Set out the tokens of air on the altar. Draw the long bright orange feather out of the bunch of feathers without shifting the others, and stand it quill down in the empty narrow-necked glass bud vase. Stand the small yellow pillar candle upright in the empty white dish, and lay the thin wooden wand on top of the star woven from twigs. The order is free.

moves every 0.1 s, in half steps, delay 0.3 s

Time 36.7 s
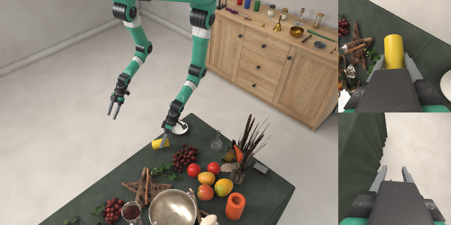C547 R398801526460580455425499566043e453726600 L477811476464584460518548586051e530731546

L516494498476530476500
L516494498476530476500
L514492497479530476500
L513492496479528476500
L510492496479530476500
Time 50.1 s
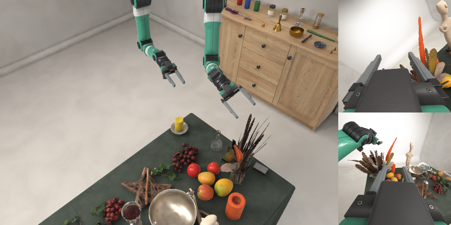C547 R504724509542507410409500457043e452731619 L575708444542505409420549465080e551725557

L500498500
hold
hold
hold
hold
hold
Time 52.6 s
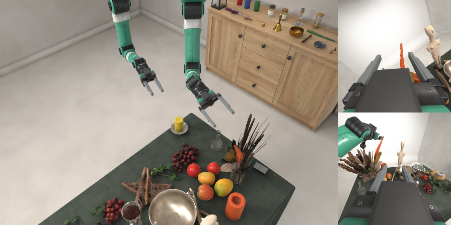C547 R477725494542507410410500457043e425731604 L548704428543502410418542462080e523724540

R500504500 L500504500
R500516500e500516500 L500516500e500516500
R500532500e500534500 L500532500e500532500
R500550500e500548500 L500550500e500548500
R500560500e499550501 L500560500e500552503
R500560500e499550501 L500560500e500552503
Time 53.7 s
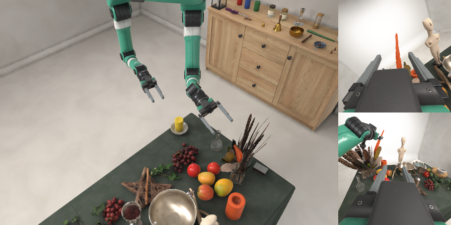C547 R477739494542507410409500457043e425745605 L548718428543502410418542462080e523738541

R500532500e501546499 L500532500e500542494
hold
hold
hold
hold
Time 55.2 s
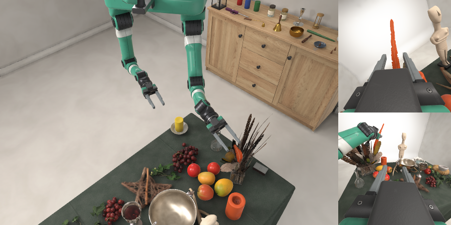C547 R477748494542507410409500458043e425755604 L561728407543501410418542461048e528737523

hold
hold
hold
hold
L500500500500500500472
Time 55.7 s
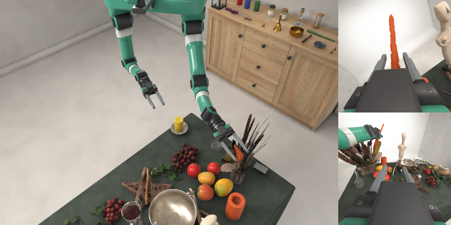C547 R477748494542507410409500457043e425755604 L564728399543502410418542462048e530730516

hold
hold
hold
hold
hold
hold
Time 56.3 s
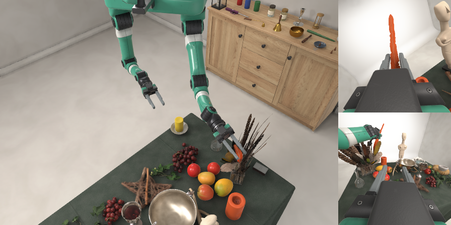C547 R477748494542507410409500457043e425755604 L564728399543502410418542462025e530730516

hold
L497478497
L493454493
L489430489
L487420487
L487416487
L487412487
L487408487
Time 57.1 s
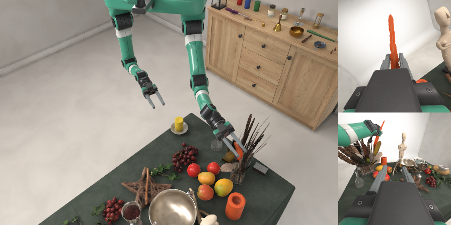C547 R477748494542507410409500457043e425755604 L563720398543502410418542462024e530727514

L486402486
L484394485
L483384483
L483378483
L483376483
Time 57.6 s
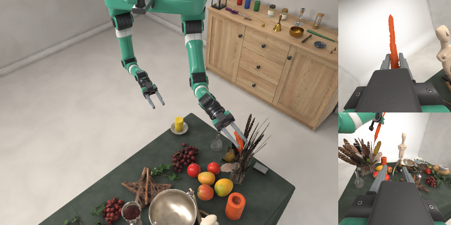C547 R477748494542507410409500457043e425755604 L560699395543502410418542462024e529718507

L483378483
L481378482
L481378482
L483382483
L486402486
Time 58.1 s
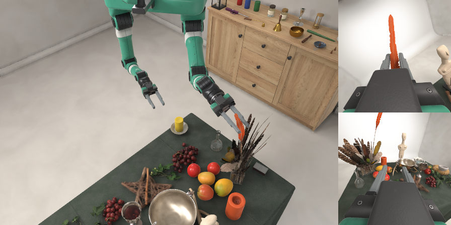C547 R477748494542507410409500458043e425755604 L556671391543502410418542462024e527698499

L490426490
L494458494
hold
hold
hold
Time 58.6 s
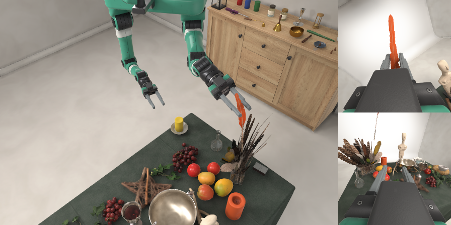C547 R477748494542507410409500457043e425755604 L553648388543502410418542462024e525677497

B499500500
B494498500
B483494500
B470488500
B459483500
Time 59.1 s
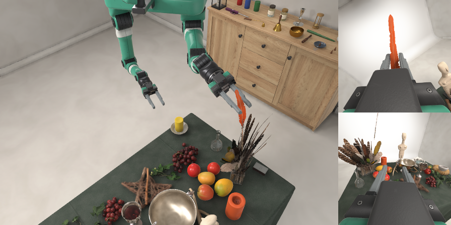C547 R477748495542507410410500457043e425755605 L553647388543502410418542462024e525676497

B450480499
B444478499
B439476500
B438475500
B440476500
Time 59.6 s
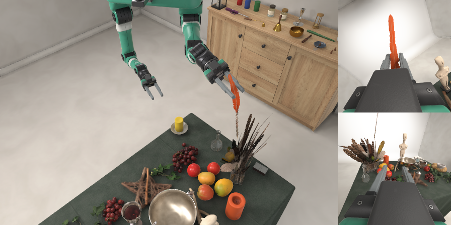C547 R474748518542507410409500458043e422755628 L550647411543502410418542462024e522676520

B444478499
B451481499
B460485500
B471489500
B483493500
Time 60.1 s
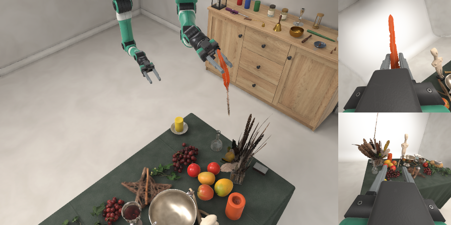C547 R470749551542507410409500458043e418755661 L546648444543502410418542462024e518676552

hold
hold
hold
hold
hold
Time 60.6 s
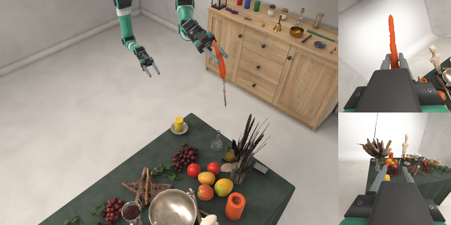C547 R469748559542507410409500458043e417755670 L545647452543502410418542462024e517676561

hold
L507518507497500503500
L511540517494500506500
L520570528492500509500
L527586535489500511500
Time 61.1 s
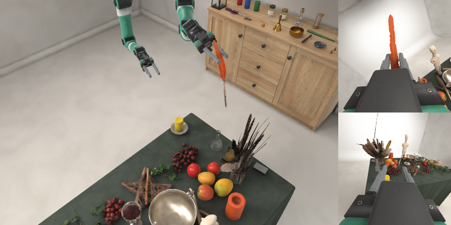C547 R469748559542507410409500458043e417755669 L545648452543502410417542462024e517677561

L531600539489498514500
L531602542487498516500
L531602542487500513500
L531596539487500513500
L526580531490500510500
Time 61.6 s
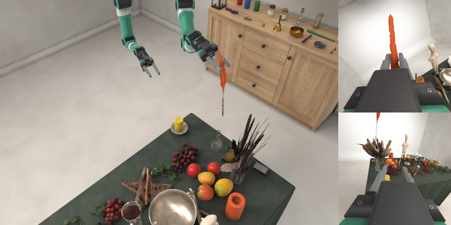C547 R469748559542507410409500458043e417755669 L551667460543499410414531459024e520703565

L519558524492498509500
L510532513
hold
hold
hold
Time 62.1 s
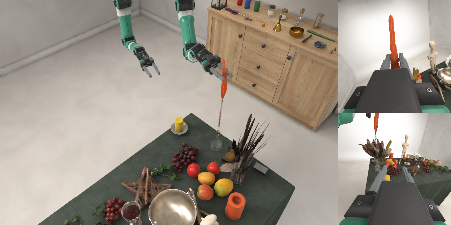C547 R469748559542507410409500458043e417755669 L556683467543495410412521457024e523720573

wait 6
L500516500
L501534501
L501548501
L501548501
L500546500
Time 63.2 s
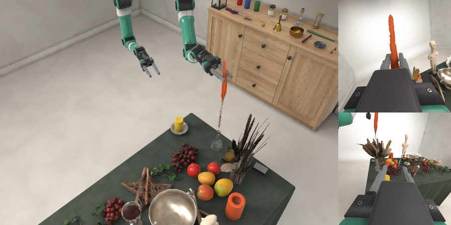C547 R469748559542507410409500458043e417755669 L556685467544495410413521456024e523721574

L500546500
L500546500
L500546500
L500552500
L500560500
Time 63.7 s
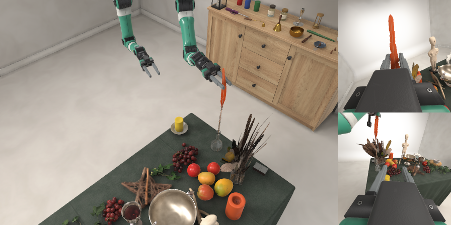C547 R469748559542507410409500458043e417755669 L556696467544495410413521456024e523726578

L499564501
L497566500501502501500
L499566499
L501564499
L501560501
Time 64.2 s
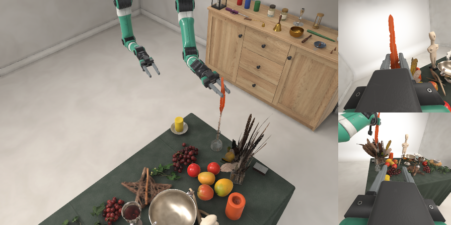C547 R469748559542507410409500458043e417755669 L556709467544495410413521456024e522730581

L500552500
L499534501
L499516499
hold
hold
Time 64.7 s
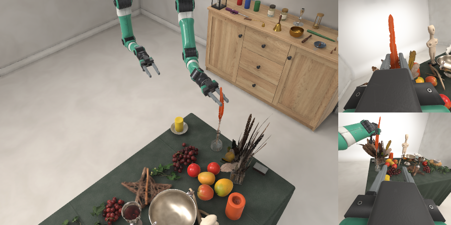C547 R469748559542507410409500458043e417755669 L556722467543496410412521457024e522733584

L500498500
hold
hold
L500500500500500500540
L500500500500500500540
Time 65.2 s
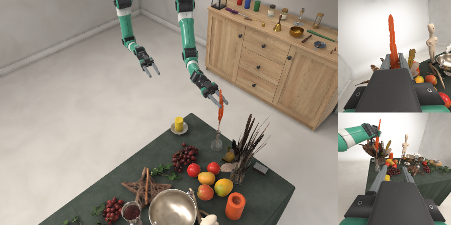C547 R469748559542507410409500458043e417755669 L556723467543496410412521457024e522733584

L500500500500500500540
L500500500500500500540
hold
hold
L496500501
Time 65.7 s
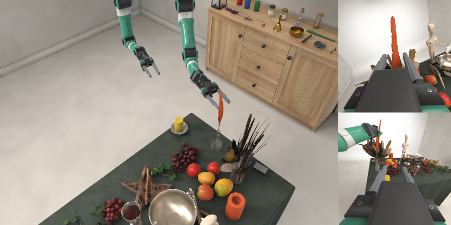C547 R469748559542507410409500458043e417755669 L556723467543496410412521457061e522733584

L476500504
L451500513
L431500541
L427500574
L430500599
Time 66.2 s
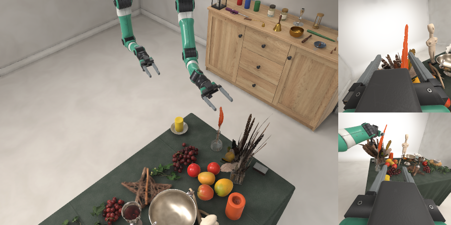C547 R469748559542507410409500458043e417755669 L554723468543496410412521457080e520734584

L437500607
L450500591
L464500568
L479498538
hold
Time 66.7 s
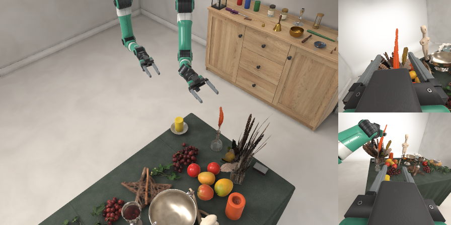C547 R469748559542507410409500458043e417755669 L538723486543496410412521458080e514746601

hold
hold
hold
hold
hold
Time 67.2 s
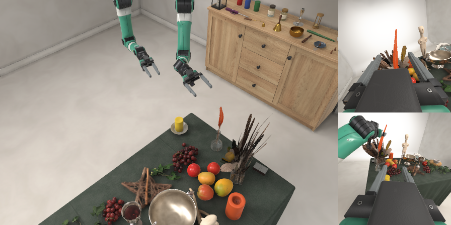C547 R469748559542507410409500458043e417755669 L534723493543496410412521457080e513748605

hold
hold
hold
hold
hold
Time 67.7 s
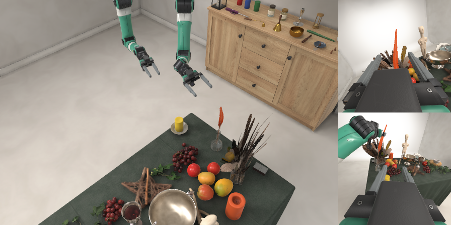C547 R469748559542507410409500458043e417755669 L534723493543496410412521457080e513748605

hold
hold
hold
hold
hold
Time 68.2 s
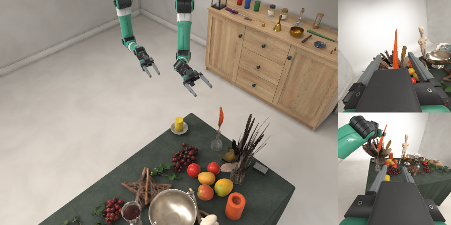C547 R469748559542507410409500458043e417755669 L534723493543496410412521457080e513748605

done
